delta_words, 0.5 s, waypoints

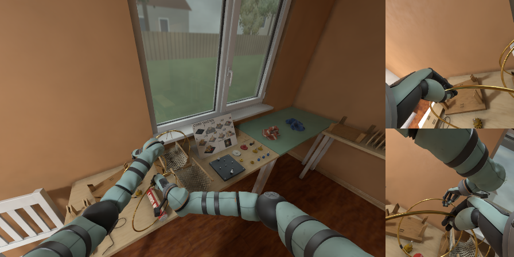R -184 550 388, -59 74 33, -35 -60 72, 0, tips 11 50 98, 17 35 102, 4 33 102. L -285 541 530, -15 96 23, 95 21 -24, 0, tips 9 -43 102, 17 -40 104, 3 -44 106. Base. Head 0 32. Camera 1581, 0 54 84, 100 0 0

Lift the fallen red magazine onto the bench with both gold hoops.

R right 0t505510494i499491495m501498499 L left 4 up 85 near 12 tipaway 6 cw 7 tipleft 5t500490495i500505498m501509495 B500500500 E501500
